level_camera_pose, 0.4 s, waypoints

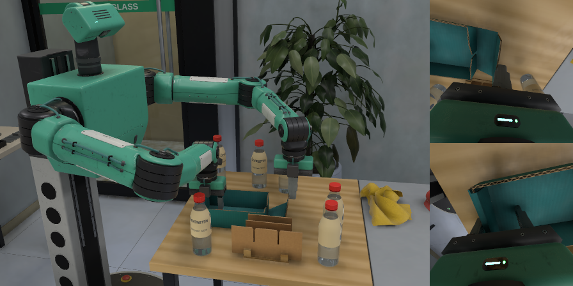R -43 700 1225, 3 100 -1, 98 -3 -22, 61. L 212 616 1170, 0 100 -1, 97 0 -22, 0. Base. Camera 1493, -1 35 94, 100 4 0
R489675556503600499598497478061 L553654543500600499597500478000 B500500500

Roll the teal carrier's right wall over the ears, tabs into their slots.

R489678556500600499598499478062 L548652544499600500598500478035
